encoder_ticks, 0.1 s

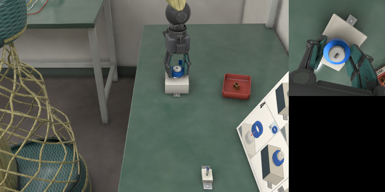R joints 120 8 -4 107 -3 -13 92, 675 -314 72, 0 0 -100, 99 -14 0, 53. Torso joints 790. Base. Camera 220 -1298 764, 25 76 -60, 94 -34 -4
3414,2140,2004,3265,2016,1905,3090,53,790,0,0,2048

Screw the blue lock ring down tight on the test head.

3413,2134,1999,3262,2047,1897,3143,43,790,0,0,2048
